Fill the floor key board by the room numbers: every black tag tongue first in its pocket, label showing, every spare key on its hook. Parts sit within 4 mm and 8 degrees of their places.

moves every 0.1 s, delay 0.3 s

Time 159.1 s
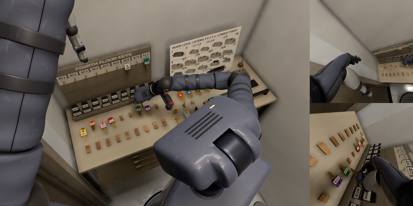C557 R479736410480584550408501462012t515528624i515567625m507544566r490540559l479540554e587684396 L458572334500600500572500431096t515512623i521394624m504394625r487393622l472396602e456574258

R443476487522500509500
R443477487522500509500
R443477487522500509500
R444478487522500509500
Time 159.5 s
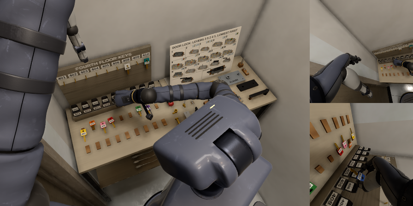C557 R454724405471561574407501462013t515528624i515567625m507544565r490542557l479541552e566697391 L458572334500600500572500431096t515512623i521394624m504394625r487393622l472396602e456574258

R444478488522500509500
R448480495522500509500
R455483503522500509500e462500480
R470489512518500507500
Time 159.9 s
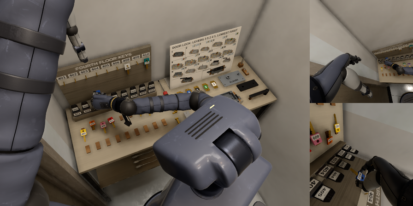C557 R430713401465531589407500463013t515528624i515567625m507544564r490542557l479541552e544703381 L458572334500600500572500431096t515512623i521394624m504394625r487393622l472396602e456574258

R485495516513500505500
R496500513507500502500
R500501505
R501500501501500500500
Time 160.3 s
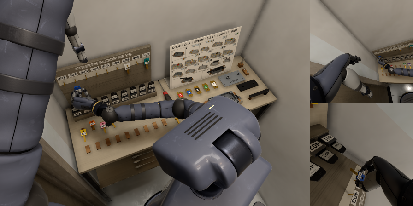C557 R413705403464501593407500464013t515528624i515567625m507544564r490542557l479541552e532703375 L457572334500600500572500431096t515512623i521394624m504394625r487393622l472396602e456574258

R500500500
hold
R499501501
R498502506501500501500
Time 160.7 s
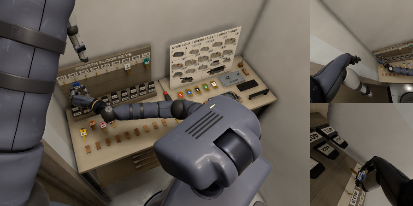C557 R413705406464496593407500464013t515528624i515567625m507544564r490542557l479541552e532703375 L458572334500600500572500431096t515512623i521394624m504394625r487393622l472396602e456574258

R496503511502500501500
R495503514
R494503515
R495503514
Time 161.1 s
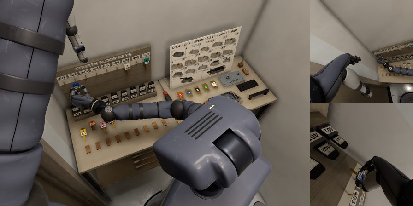C557 R412705407464495593407500464013t515528624i515567625m507544564r490542557l479541552e531703375 L458572334500600500572500431096t515512623i521394624m504394625r487393622l472396602e456574258

R496503511
R498502506
R499502501500499501500
R500501500
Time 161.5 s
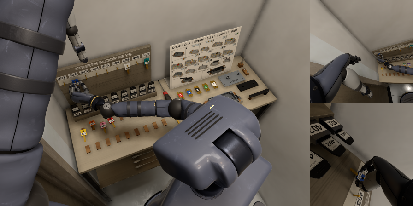C557 R410707413464494593407500464013t515528624i515567625m507544564r490542557l479541552e529701375 L458572334500600500572500431096t515512623i521394624m504394625r487393622l472396602e456574258

R500501500500500500500
hold
hold
R501499499
